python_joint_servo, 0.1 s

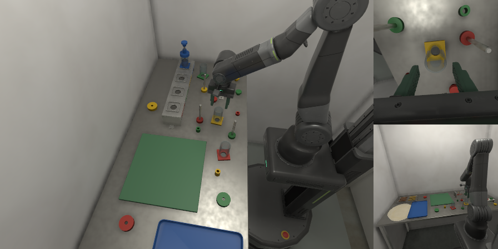R joints 10 23 107 0 50 -91, 410 -130 122, 1 0 -100, 99 -15 1, 56. Torso joints 466. Base. Camera 433 556 824, 12 -61 -78, -99 -17 -2
arm.servo_j([0.180, 0.394, 1.862, 0.000, 0.879, -1.596])
arm.gripper.move(0.056)
torso.move(0.466)
base.move(0.000, 0.000, 0.000)

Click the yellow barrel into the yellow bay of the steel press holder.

arm.servo_j([0.181, 0.402, 1.866, 0.001, 0.868, -1.598])
